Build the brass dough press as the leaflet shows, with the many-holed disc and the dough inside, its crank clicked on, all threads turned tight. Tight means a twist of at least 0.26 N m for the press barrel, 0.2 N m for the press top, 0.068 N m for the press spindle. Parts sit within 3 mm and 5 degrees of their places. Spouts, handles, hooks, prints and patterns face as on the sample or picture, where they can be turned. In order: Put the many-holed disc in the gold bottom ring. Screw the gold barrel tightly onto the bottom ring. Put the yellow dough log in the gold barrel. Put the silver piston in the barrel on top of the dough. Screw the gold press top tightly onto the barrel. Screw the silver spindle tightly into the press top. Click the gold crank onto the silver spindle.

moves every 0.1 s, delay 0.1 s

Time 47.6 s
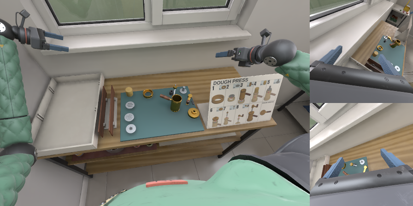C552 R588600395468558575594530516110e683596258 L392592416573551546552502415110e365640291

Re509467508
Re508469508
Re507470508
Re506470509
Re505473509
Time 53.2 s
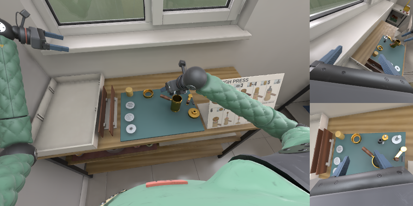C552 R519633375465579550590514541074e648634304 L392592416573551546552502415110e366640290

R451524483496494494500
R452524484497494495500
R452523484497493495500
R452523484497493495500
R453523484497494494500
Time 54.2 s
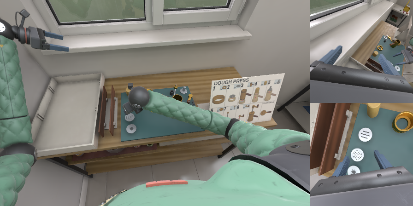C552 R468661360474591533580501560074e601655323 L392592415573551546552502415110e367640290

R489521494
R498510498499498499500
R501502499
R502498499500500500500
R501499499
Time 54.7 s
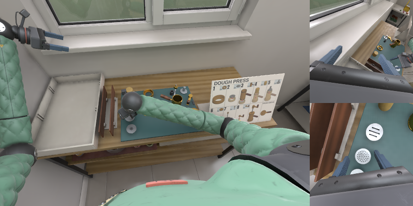C552 R463668358476592530578500563074e595655325 L393592415573551546552502415110e367640290

hold
hold
hold
R502498499
R503497499
hold
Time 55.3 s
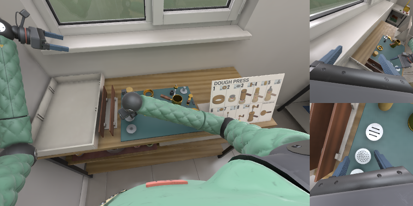C552 R463668358476592530578500563074e596655325 L393592415573551546552502415110e367640290

hold
R501499499
hold
Re499498499 L501495499e502496504
R501499499e500495498 L502492499e502492504
Re501491497 L502488499e501488503
R501500499e502489497 L502486499e501486503
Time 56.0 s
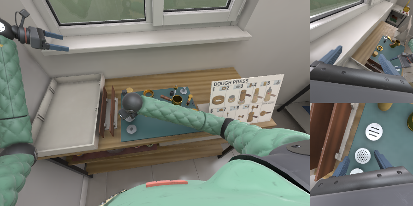C552 R464670358476592530578500563074e596656324 L393592415573551546552502415110e367641290

Re502487496 L501483499e502484504
Re502485495 L501481499e502481504
Re502484495 L501480499e501479503
Re502482494 L502478499e501478503
Re502482494 L502477499e502477504
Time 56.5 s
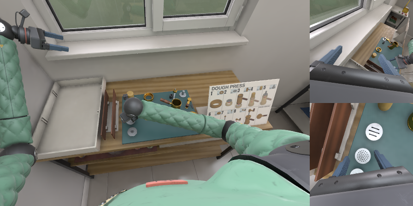C552 R464678358476592530578500563074e598657321 L392592415573551546552502415110e367640290

Re502481494 L502476499e502476504
Re501481495 L501477499e501476504
Re501481495 L501477499e501476504
Re500482495 L501477499e501477504
Re500483495 L502478499e502479504
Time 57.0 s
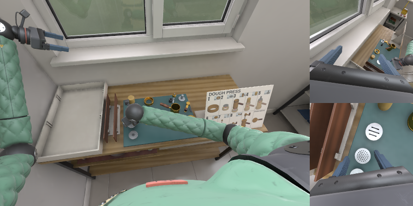C552 R464690358476592530578500563074e599660317 L392592415573551546552502415110e367641290

Re499485496 L502481499e502481504
Re499486498 L502483499e502483504
R501498500e499489499 L501486499e501486504
Re498492499 L501489499e501489504
R501497499 L502492499e501492504
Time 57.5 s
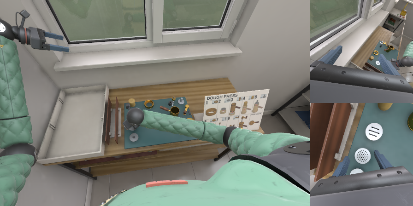C552 R464698358476592530578500563074e600661315 L392593415573551546552502415110e367641290

L502494499
hold
hold
hold
Re499496506
Re501488517
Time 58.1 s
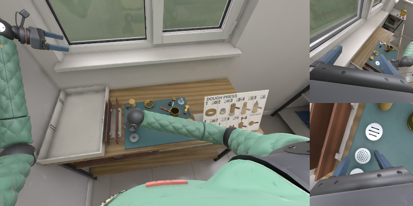C552 R464699358476592530578500563074e600660314 L393592415573551546552502415110e367640290

Re503481527
Re503477532
Re502476532
Re501476531
Re500476530
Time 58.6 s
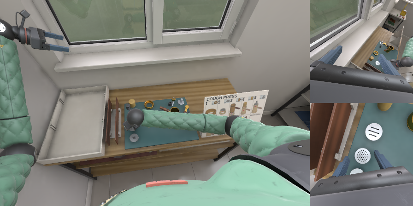C552 R464699358476592530578500563074e602652326 L393593415573551546552502415110e367640290

Re499475529
Re498474529
Re496473529
Re495473528
Re494473527
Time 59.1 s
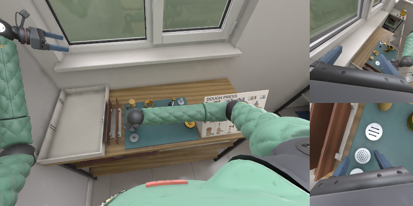C552 R464699358476592530578500563074e603639340 L393593415573551546552502415110e367640289

Re493473526
Re492473526
Re491472525
Re490472524
Re489472523
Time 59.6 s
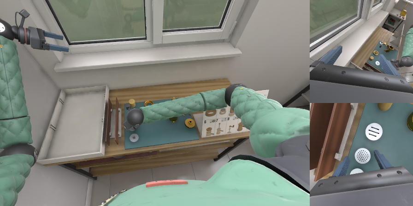C552 R464699357476592530578500563074e600625353 L393592415573551546552502415110e367640289

Re489474520
hold
hold
hold
hold
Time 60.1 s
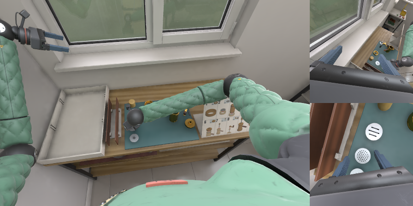C552 R464699357476592530578500563074e597616360 L393593415573551546552502415110e367640289

hold
R501505500e497501501
R501511500e497503500
R501514500e497506498
R502512499501500501500e498505498
R502510499
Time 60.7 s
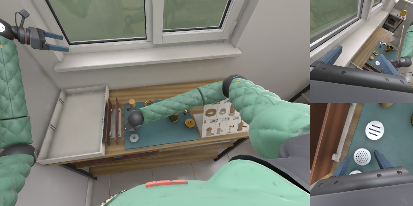C552 R464704358476592530578500563074e597617359 L393593415573551546552502415110e367640289

R502507499
R501503499
hold
hold
R501499500500500500460
R501499500500500500460
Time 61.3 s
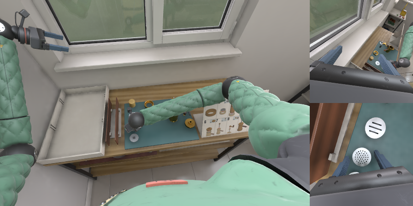C552 R464707358475592531578500563074e597619358 L393592415573551546552502415110e367640289

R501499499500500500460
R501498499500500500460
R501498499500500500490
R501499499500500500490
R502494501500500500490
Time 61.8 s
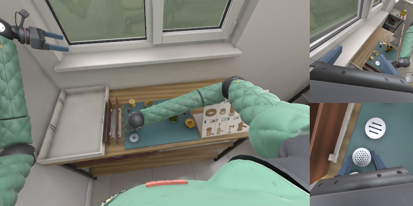C552 R464707358475592531578500563055e597619358 L393592415573551546552502415110e367640289

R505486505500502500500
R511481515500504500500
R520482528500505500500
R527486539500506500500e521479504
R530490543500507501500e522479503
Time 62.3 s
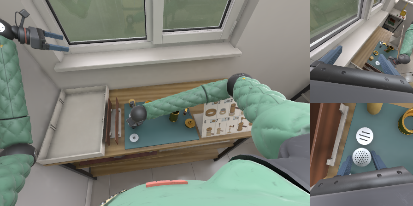C552 R468701364477592532581500559056e602615359 L393592415573551546552502415110e367640289

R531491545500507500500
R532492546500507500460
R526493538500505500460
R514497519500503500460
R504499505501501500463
